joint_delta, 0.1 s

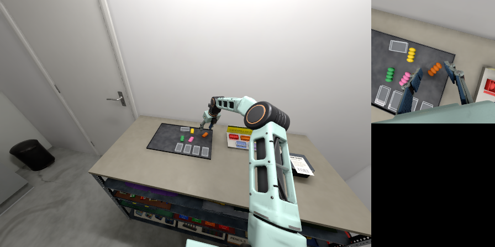R joints 9 59 34 62 -29 48 -9, 749 136 78, 29 17 -94, 52 -86 0, 68. Torso joints 365. Base. Camera 5 151 666, 79 15 -60, 18 -98 0

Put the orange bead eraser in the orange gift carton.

R536551574439496561303500 B500500500
